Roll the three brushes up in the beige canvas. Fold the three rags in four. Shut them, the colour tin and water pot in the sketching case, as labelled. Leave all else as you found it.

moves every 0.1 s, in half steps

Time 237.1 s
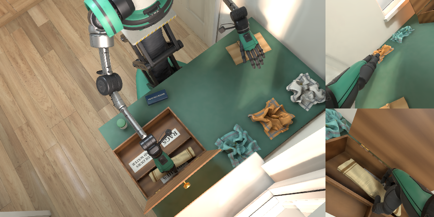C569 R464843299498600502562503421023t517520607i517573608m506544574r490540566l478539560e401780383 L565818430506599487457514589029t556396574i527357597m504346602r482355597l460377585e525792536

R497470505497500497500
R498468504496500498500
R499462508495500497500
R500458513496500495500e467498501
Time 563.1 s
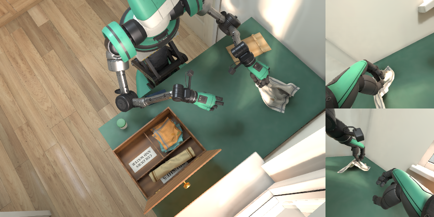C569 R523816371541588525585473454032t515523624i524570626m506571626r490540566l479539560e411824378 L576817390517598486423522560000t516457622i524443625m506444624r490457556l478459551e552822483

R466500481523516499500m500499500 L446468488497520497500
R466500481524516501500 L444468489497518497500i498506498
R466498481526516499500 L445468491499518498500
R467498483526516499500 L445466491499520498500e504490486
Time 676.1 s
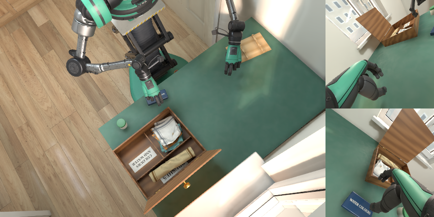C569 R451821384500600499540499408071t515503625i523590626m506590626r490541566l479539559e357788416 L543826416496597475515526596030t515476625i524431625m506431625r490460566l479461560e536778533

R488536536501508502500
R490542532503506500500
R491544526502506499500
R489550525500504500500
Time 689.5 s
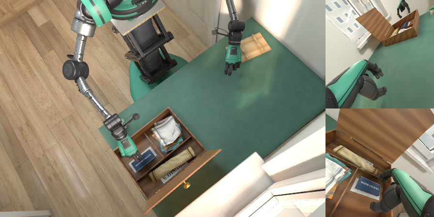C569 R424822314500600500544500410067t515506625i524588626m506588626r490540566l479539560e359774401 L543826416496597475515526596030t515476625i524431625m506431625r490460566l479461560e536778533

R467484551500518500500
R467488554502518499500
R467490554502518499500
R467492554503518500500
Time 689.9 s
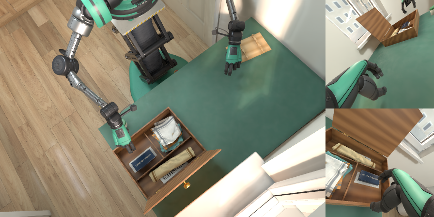C569 R418820324500600499533499406067t515506625i524588626m506588626r490540566l479539560e347771406 L543826416496597475515526596030t515476625i524431625m506431625r490460566l479461560e536778533

R467494554501520502500
R467496554500520500500
R469500553502520499500
R469504550503518500500
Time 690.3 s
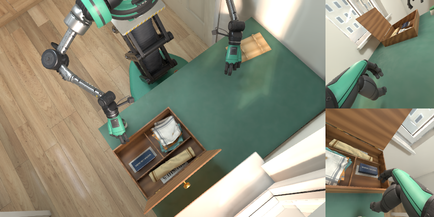C569 R412819335500600499520499402067t515506625i524588626m506588626r490540566l479539560e337764411 L543826416496597475515526596030t515476625i524431625m506431625r490460566l479461560e536778533

R470508549501518502500e468456511
R471512546501520502500
R475518545502520499500
R475524542502518499500
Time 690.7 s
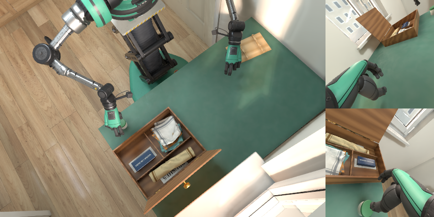C569 R405821346500600500504500400067t515506625i524588626m506588626r490540566l479539560e331756414 L543826416496597475515526596030t515476625i524431625m506431625r490460566l479461560e536778533

R477530541500514500500
R477536538501514502500
R479538534501512502500
R486524520500508500500e495498507
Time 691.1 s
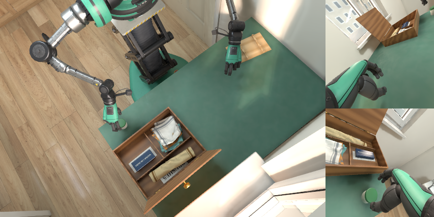C569 R401827353500600500495500400067t515506625i524588626m506588626r490540566l479539560e329754416 L543826416496597475515526596030t515476625i524431625m506431625r490460566l479461560e536778533

hold
R500500500
hold
hold
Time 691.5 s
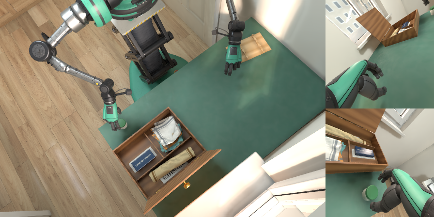C569 R400829354500600500493500400067t515506625i524588626m506588626r490540566l479539560e329754416 L543826416496597475515526596030t515476625i524431625m506431625r490460566l479461560e536778533

R497512500
R497526500
R499534498
R499534496
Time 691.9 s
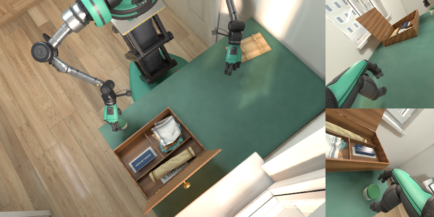C569 R399833354500600500493500400067t515506625i524588626m506588626r490540566l479539560e329758418 L543826416496597475515526596030t515476625i524431625m506431625r490460566l479461560e536778533

R499530498t500504500i500498500m500497499r500500499l500500499
R497526500t500501500m500498500r500500501l501500500
R500522500t500503500m500498500r500501500
R500522500t499500500m501500500r500500501l500500501
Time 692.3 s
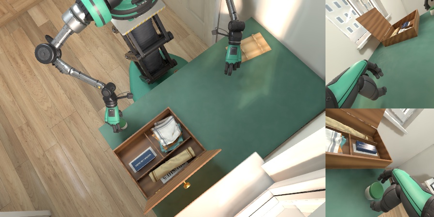C569 R399839354500600500493500400064t515507625i524587626m506586625r490540566l479539559e330763419 L543826416496597475515526596030t515476625i524431625m506431625r490460566l479461560e536778533

R500514500
Rt500499500m500501500
hold
Rt500502500i500498500m500497500
Rt500507500i500492500m500491500
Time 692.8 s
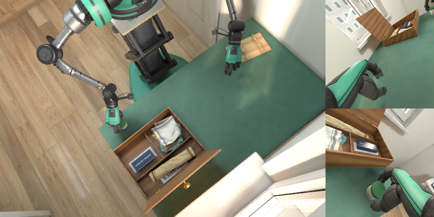C569 R399841354500600500493500400063t515507625i524586626m506586625r490540566l478539560e331764420 L543826416496597475515526596030t515476625i524431625m506431625r490460566l479461560e536778533

Rt500511500i500489500m500488500
Rt500511500i500488500m500489500
Rt500508500i500495500m500495500
Rt500499500i500499500m500499500
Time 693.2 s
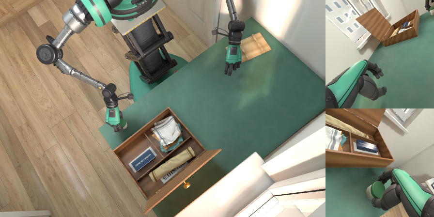C569 R399841354500600500493500400043t515516625i524575626m506574626r490540566l478539560e331764420 L543826416496597475515526596030t515476625i524431625m506431625r490460566l479461560e536778533

Rt501507499i499497499m500497499r500500498l501500499
Rt501514497i499492498m500493497r500500497l501500497
Rt502520496i499490498m500491497
Rt501518496r500500497l501500497
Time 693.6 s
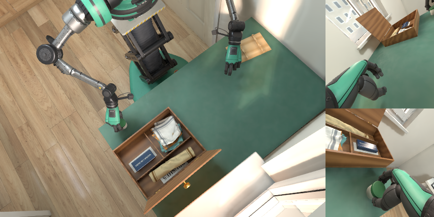C569 R399841354500600500493500400040t515518624i524574625m506573624r490540564l479539558e331764420 L543826416496597475515526596030t515476625i524431625m506431625r490460566l479461560e536778533

Rt501520496i499489498m500490498r500500497l501500497
Ri499488498
Rt501519496r500500497l500500498
Rt502518496i499489498r500500497l500500498
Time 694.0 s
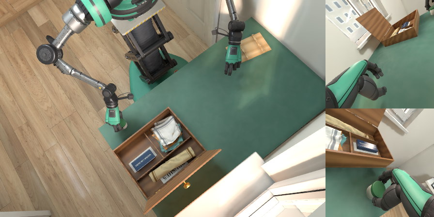C569 R399841354500600500493500400039t515519624i524574625m507572625r490540561l479539555e331764420 L543826416496597475515526596030t515476625i524431625m506431625r490460566l479461560e536778533

Rt502517497i498490499m499492498l500500498
Rt502515497i498491499r500501497l500501498
Rm500493498
Rt501514498i499492499l500501499
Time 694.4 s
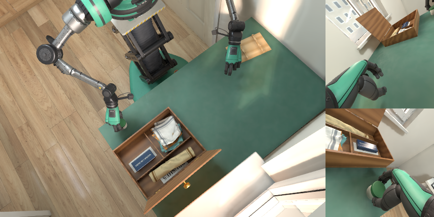C569 R399841354500600500493500400039t515518624i523574626m506572625r490540557l479540552e331764420 L543826416496597475515526596030t515476625i524431625m506431625r490460566l479461560e536778533

Rt500513498m500494499r500501499l500501499
Rm500495499
Rt500512498i500493499r499501499l500501499
Rr499501499
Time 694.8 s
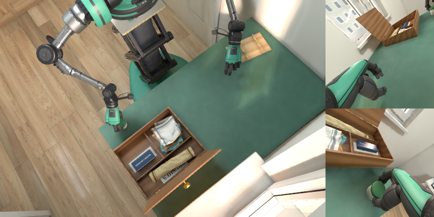C569 R399841354500600500493500400040t515518624i524574626m506572625r490541557l478541551e331764420 L543826416496597475515526596030t515476625i524431625m506431625r490460566l479461560e536778533

Rt501511499r499502499
Ri499494499m500495499
Rt501510499m500496499
Rt501513498i499493499m500495499
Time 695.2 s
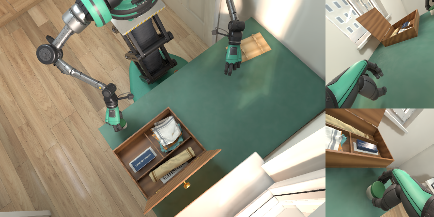C569 R399841354500600500493500400040t515517625i524574626m506572625r490543556l478541551e331764420 L543826416496597475515526596030t515476625i524431625m506431625r490460566l479461560e536778533

Rt502520496i499490498m499492497
Rt502521496i499489498m499491497
Rt502522495i498488497m500489497
hold
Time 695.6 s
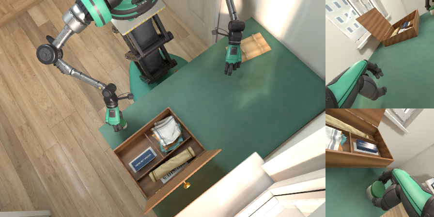C569 R399841354500600500493500400039t515518624i524573625m506571625r490543556l478541551e331764420 L543826416496597475515526596030t515476625i524431625m506431625r490460566l479461560e536778533

R500494500
R500488500
R501484502
R501482502
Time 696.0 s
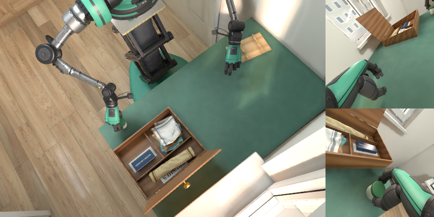C569 R399839354500600500493500400039t515518624i524573625m506571625r490543556l478541551e330763419 L543826416496597475515526596030t515476625i524431625m506431625r490460566l479461560e536778533

R500472500
R499460498
R503454497e496456483
R503452495e497454481
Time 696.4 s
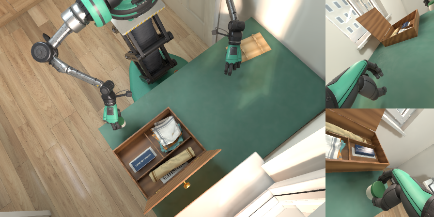C569 R400831353500600499493499400039t515518624i524573625m506571625r490543556l478541551e329757417 L543825416496597475515526596030t515476625i524431625m506431625r490460566l479461560e536778533

R507452489
R507456486
R512458480
R512462477
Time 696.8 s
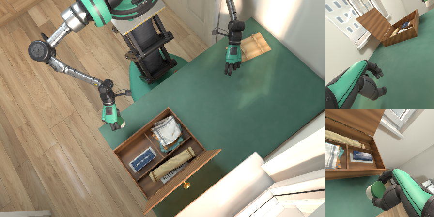C569 R401823351500600500493500400039t515518624i524573625m506571625r490543556l478541551e329751414 L543826416496597475515526596030t515476625i524431625m506431625r490460566l479461560e536778533

R515464471
R517468470
R520474468
R520480465
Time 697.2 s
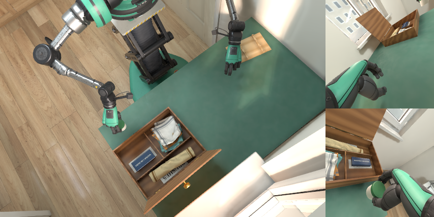C569 R405816344500600500493500400039t515518624i524573625m506571625r490543556l478541551e333757413 L543826416496597475515526596030t515476625i524431625m506431625r490460566l479461560e536778533

R522486464
R523490462
R523496462
R523500459
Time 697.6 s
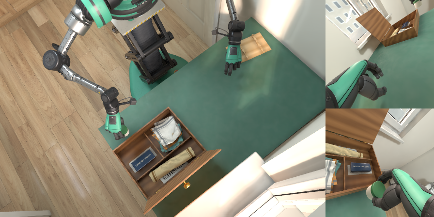C569 R409815337500600500493500400039t515518624i524573625m506571625r490543556l478541551e340766410 L543826416496597475515525596030t515476625i524431625m506431625r490460566l479461560e536778533

R523502459
R525504458
R525508458
R525510458
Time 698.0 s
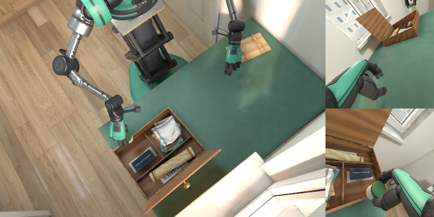C569 R415817327500600500493500400039t515518624i524573625m506571625r490543556l478541551e349772406 L543826416496597475515525596030t515476625i524431625m506431625r490460566l479461560e536778533

R523514459
R522518464
R517522467
R514528473
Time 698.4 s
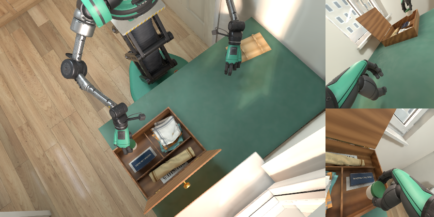C569 R418820320500600500493500400039t515518624i524573625m506571625r490543556l478541551e357776403 L543826416496597475515525596030t515476625i524431625m506431625r490460566l479461560e536778533

R510534481
R507538489
R502544496
R499544498
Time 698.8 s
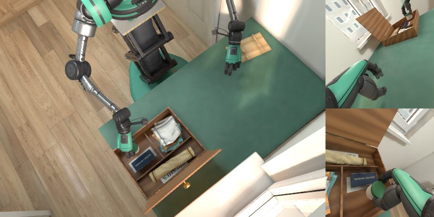C569 R420829317500600500493500400039t515518624i524573625m506571625r490543556l478541551e361778403 L543826416496597475515526596030t515476625i524431625m506431625r490460566l479461560e536778533

R500530500500500500500
hold
hold
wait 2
R500508500
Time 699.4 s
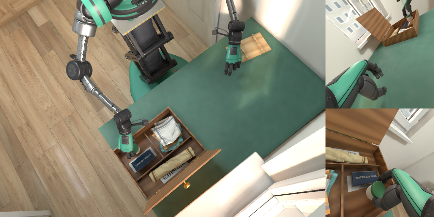C569 R420832317500600500493500400039t515518624i524573625m506571625r490543556l478541551e362780404 L543826416496597475515526596030t515476625i524431625m506431625r490460566l479461560e536778533

R500518500
R501524502
R500522500
R500516500
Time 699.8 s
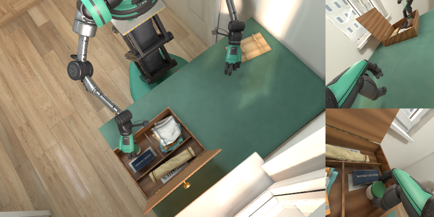C569 R420836317500600500493500400039t515518624i524573625m506571625r490543556l478541551e363781404 L543826416496597475515526596030t515476625i524431625m506431625r490460566l479461560e536778533

R500510500
R500508500
R500508500
R500508500
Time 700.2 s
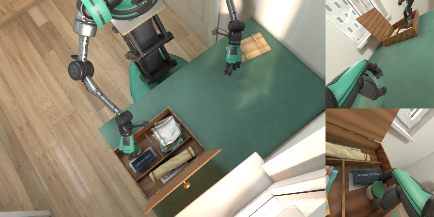C569 R420838317500600500493500400039t515519624i524573625m506571625r490543556l478541551e364781405 L543826416496597475515526596030t515476625i524431625m506431625r490460566l479461560e536778533

R500506500
R500504500
hold
hold
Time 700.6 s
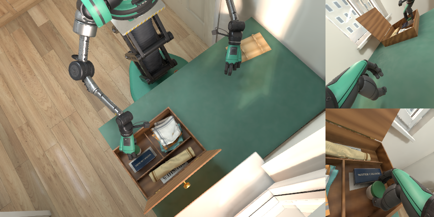C569 R420840317500600500493500400039t515519624i524573625m506571625r490543556l478541551e364782405 L543826416496597475515526596030t515476625i524431625m506431625r490460566l479461560e536778533

hold
Rt501511498i500494499m500495498
Rt500501500i500499500m500499500
Rt500499500i500501500m500501500
Rt500499500i499502500m500502500
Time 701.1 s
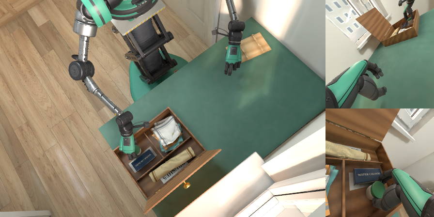C569 R420840317500600500493500400042t515516625i524574625m506572626r490543556l478541551e364782405 L543826416496597475515526596030t515476625i524431625m506431625r490460566l479461560e536778533

Rt500499500i500502500m500502500
Rt500498500i500503500m500503500
Rt500494500i500507500m500509500r500499504l500499503
Rm500508500
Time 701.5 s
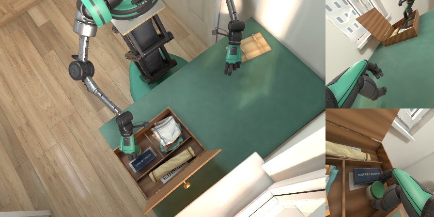C569 R420840317500600500493500400048t515514625i524578625m506577626r490543556l478541551e364782405 L543826416496597475515526596030t515476625i524431625m506431625r490460566l479461560e536778533

Rt500498500i500503500r500498507l501498506
Rr500500504
Rr500501503l500500503
Rr500500502l500500502
hold
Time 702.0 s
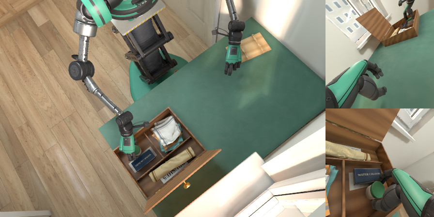C569 R420840317500600500493500400055t515512624i524582625m507582626r490542563l478540557e364782405 L543826416496597475515526596030t515476625i524431625m506431625r490460566l479461560e536778533

hold
Rr500499501l501500501
Rl501500501
R500492500r500499501
R500480500r500500501
R500468500r500500501
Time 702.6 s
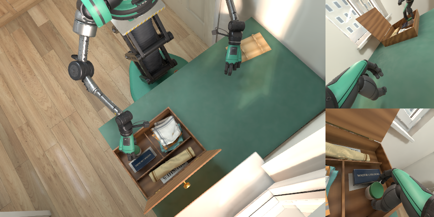C569 R420837317500600500493500400055t515512624i524582625m507582626r490540565l479539559e364781405 L543826416496597475515526596030t515476625i524431625m506431625r490460566l479461560e536778533

R500464500e491484492
R500464500
R504462502497496500500
R505462503496494501500
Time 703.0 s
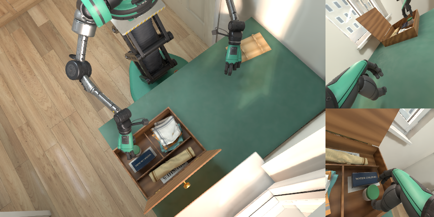C569 R420831317500600499494499400055t515512624i524582625m507582626r490540566l479539559e362779403 L543826416496597475515526596030t515476625i524431625m506431625r490460566l479461560e536778533

R505458503496492501500
R510456505494490500500
R514454507492490499500
R515454508492488499500
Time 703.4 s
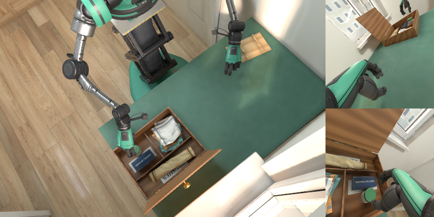C569 R422822318500600494500494400055t515512624i524582625m507582626r490540566l479539559e359777403 L543826416496597475515526596030t515476625i524431625m506431625r490460566l479461560e536778533

R518452509492488499500
R514462507493490501500
R507480505
R501494502
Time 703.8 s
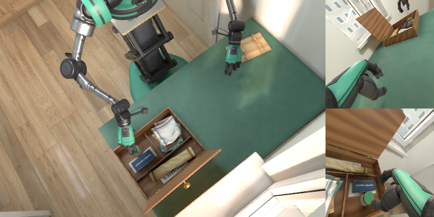C569 R425814319500599490507490401055t515512624i524582625m507582626r490540566l479539559e357775403 L543826416496597475515526596030t515476625i524431625m506431625r490460566l479461560e536778533

hold
hold
B502500500
B509500500
B519500500
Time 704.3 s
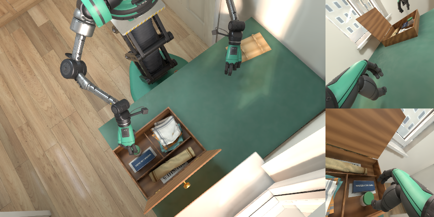C569 R425814318501599489507489401055t515512624i524582625m507582626r490540566l479539559e358775402 L543825416496597475515526595030t515476625i524431625m506431625r490460566l479461560e537778532

B528500500
B533500500
B534500500
B530500500
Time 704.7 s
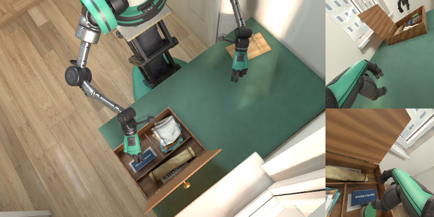C569 R433815307500599490507490401055t515512624i524582625m507582626r490540566l479539559e365775392 L551826405496597475515525596030t515476625i524431625m506431625r490460566l479461560e544778522

B521500500
R497496505499500498500 B510500500
R495494507
hold
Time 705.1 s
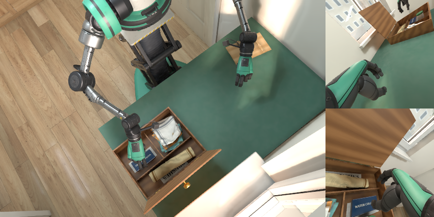C569 R437815303501599490507490401055t515512624i524582625m507582626r490540566l479539559e369775387 L555826400496597475515525596030t515476625i524431625m506431625r490460566l479461560e547778517

hold
hold
hold
R514480504497494500500t500504500i500496500m500496500
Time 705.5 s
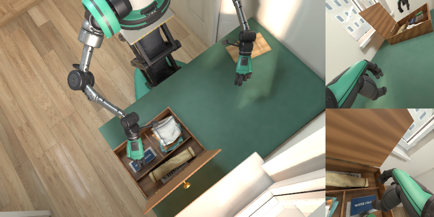C569 R436814303501599490507490401055t515512624i524582625m507582626r490540566l479539559e368775387 L554826400496597475515526596030t515476625i524431625m506431625r490460566l479461560e547778518

R523456512493490498500t500505500i500495500m500495500
R530444517490488498500i500495500m500495500
R530446517492488499500t500504500i500495500m500494500
R530448514492486499500t500504500i500495500m500494500
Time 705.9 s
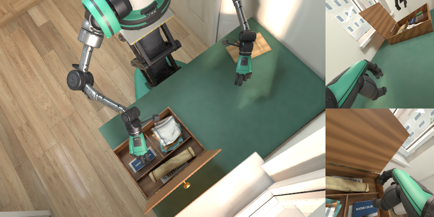C569 R442805306503599484514484402045t515516625i524576625m506577626r490540566l479539559e368773387 L554825401496597475515526596030t515476625i524431625m506431625r490460566l479461560e547778518

R532450513492486499500t500504500m500496500
R533450511492486499500t500501500i500499500
R533450511493488498500t501508499i499496500m500496499r500500499l500500499
R535450510492488496500t500501500i500499500m500499500r500500501l500500501
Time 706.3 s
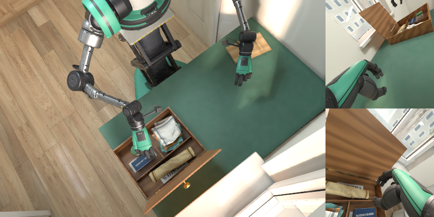C569 R449794308505598479524478405036t515520624i524572625m506572625r490540566l479539559e369772385 L554826400496597475515525596030t515476625i524431625m506431625r490460566l479461560e547778518

R535452507492488496500t500501500i499500500m500501500
R536452506493486498500i500502500m500502500r500500501l500500501
R538454505493488498500
R538454502493488498500
